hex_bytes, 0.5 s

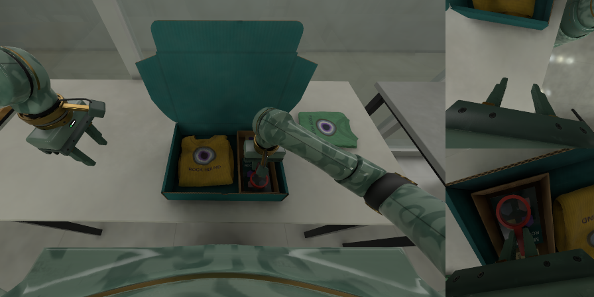R 119 515 260, 1 100 0, -100 1 2, 15. L -319 362 224, 0 100 0, -10 0 -100, 50. Base. Head 0 57. Camera 565, 0 84 54, 100 0 0

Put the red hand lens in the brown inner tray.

80580B85C800800800E6A8008008008008008008AA800800800800800
